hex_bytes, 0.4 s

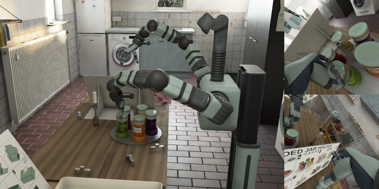R -74 379 1775, 0 100 0, -94 0 -34, 81, tips 13 -10 103, 18 89 104, 3 90 105, -11 90 102. L -105 573 1428, 3 100 -2, -9 -2 -100, 40, tips 13 -5 105, 13 -76 105, 5 -38 53, -8 -36 47. Base. Camera 720, 0 31 95, 100 0 0

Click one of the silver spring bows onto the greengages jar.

8067FA7F98008008000008008008008008008008008008008008008008077FE7E5800800800B26800800800800800800800800800800800800800800800
